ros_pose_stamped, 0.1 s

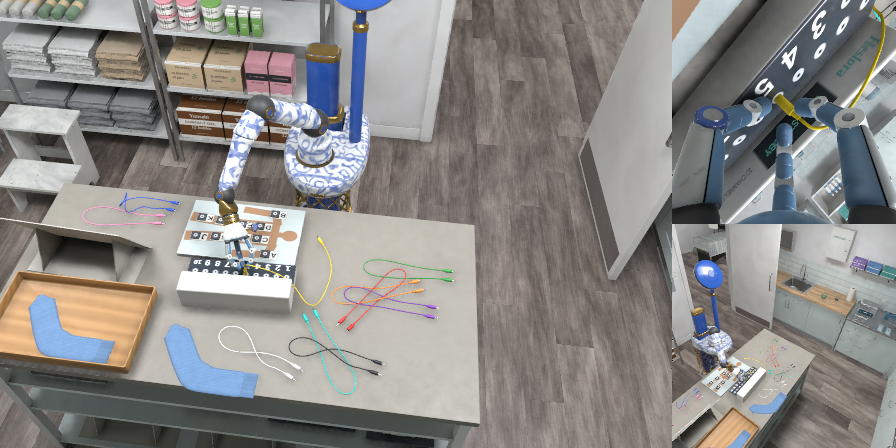R 657 -155 79, 68 37 -63, 56 29 78, 26, tips 0 -23 147, 17 11 147, -17 10 147. Base. Camera 1863 322 1796, -64 -8 -76, -14 99 1
pose: {position: {x: 0.6572, y: -0.1547, z: 0.0791}, orientation: {x: 0.467, y: 0.773, z: 0.371, w: 0.219}}
gripper: {position: 0.0260}
thumb: {thumb_x: 0.0000, thumb_y: -0.0229, thumb_z: 0.1467}
index: {index_x: 0.0173, index_y: 0.0108, index_z: 0.1468}
middle: {middle_x: -0.0169, middle_y: 0.0102, middle_z: 0.1465}
base: {forward: 0.0000, left: 0.0000, turn_left: 0.000}

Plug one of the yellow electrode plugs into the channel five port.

pose: {position: {x: 0.6413, y: -0.1617, z: 0.0988}, orientation: {x: 0.466, y: 0.772, z: 0.373, w: 0.220}}
gripper: {position: 0.0310}
thumb: {thumb_x: 0.0000, thumb_y: -0.0295, thumb_z: 0.1485}
index: {index_x: 0.0176, index_y: 0.0105, index_z: 0.1466}
middle: {middle_x: -0.0184, middle_y: 0.0105, middle_z: 0.1467}
